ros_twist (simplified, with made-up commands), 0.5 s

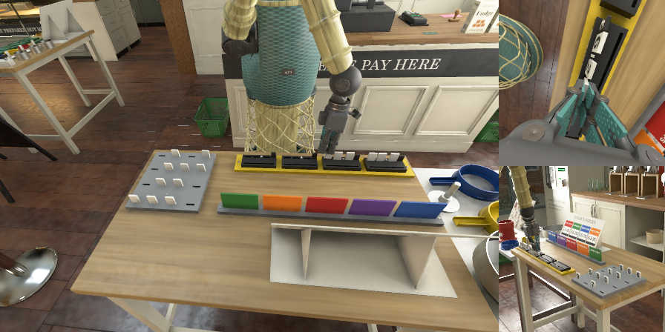R 610 83 870, 10 -9 -99, 99 -12 11, 5. Base. Camera 1239 -171 1408, -72 -2 -69, 2 100 -6

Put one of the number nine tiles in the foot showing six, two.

twist: {linear: {x: 0.000, y: 0.000, z: -0.005}, angular: {x: 0.00, y: 0.00, z: 0.00}}
gripper: {position: 0.000}
cmd_vel: {linear: {x: 0.000, y: 0.000}, angular: {z: 0.000}}
